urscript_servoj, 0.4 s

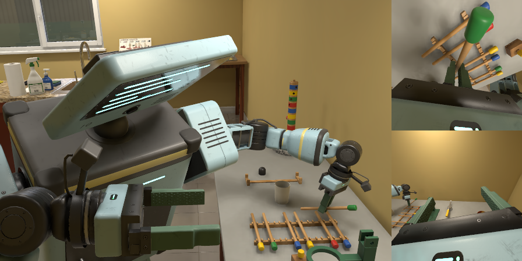R joints 83 27 -25 132 -118 65 11, 453 -39 487, 51 85 -7, 85 -49 19, 110. L joints -31 65 56 90 84 -103 -15, 206 655 82, -18 -22 -96, 11 -97 20, 9. Torso joints 427. Base. Camera 747 -262 732, -75 56 -34, 61 79 -3
servoj([1.4561, 0.4742, -0.4279, 2.3096, -2.0558, 1.1420, 0.1861]) # right
rq_move(0) # right
servoj([-0.5432, 1.1286, 0.9836, 1.5695, 1.4702, -1.7929, -0.2594]) # left
rq_move(235) # left
set_torso([0.427])
set_base([0.000, 0.000, 0.0000])

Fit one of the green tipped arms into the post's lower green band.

servoj([1.4640, 0.4728, -0.4270, 2.3088, -2.0546, 1.1457, 0.1889]) # right
servoj([-0.5071, 1.0891, 1.0569, 1.4572, 1.5952, -1.7751, -0.1543]) # left
rq_move(255) # left
set_torso([0.425])
